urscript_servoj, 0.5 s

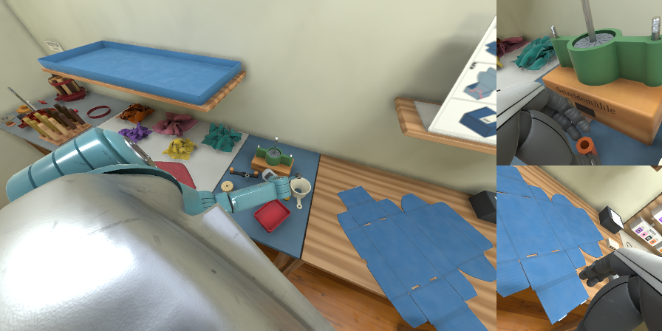R joints -13 42 9 116 36 -63 12, 385 -398 155, 0 0 -100, 100 0 0, 96, tips 15 -12 123, 21 106 124, 4 106 125. L joints 14 13 -24 78 -27 -75 121, 487 305 33, 42 -4 -91, -10 -99 0, 28, tips 15 -25 124, 24 -68 125, 6 -69 125. Torso joints 446. Base. Head 47 50. Camera 82 56 699, 44 47 -77, 73 -68 0
servoj([-0.2277, 0.7352, 0.1518, 2.0164, 0.6291, -1.0971, 0.2124]) # right
rq_move(0) # right
set_thumb([0.015, -0.012, 0.123]) # right
set_index([0.021, 0.106, 0.124]) # right
set_middle([0.004, 0.106, 0.125]) # right
servoj([0.2454, 0.2270, -0.4226, 1.3567, -0.4759, -1.3108, 2.1160]) # left
rq_move(180) # left
set_thumb([0.015, -0.025, 0.124]) # left
set_index([0.024, -0.068, 0.125]) # left
set_middle([0.006, -0.069, 0.125]) # left
set_torso([0.446])
set_base([0.000, 0.000, 0.0000])
set_head([0.8185, 0.8726])

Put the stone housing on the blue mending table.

servoj([-0.2272, 0.7347, 0.1508, 2.0155, 0.6283, -1.0966, 0.2122]) # right
servoj([0.2010, 0.3498, -0.3605, 1.6620, -0.3259, -1.4142, 1.8905]) # left
rq_move(62) # left
set_thumb([0.015, -0.001, 0.124]) # left
set_index([0.024, -0.092, 0.126]) # left
set_middle([0.006, -0.093, 0.125]) # left
set_base([0.000, 0.000, 0.0002])
set_head([0.8163, 0.8723])
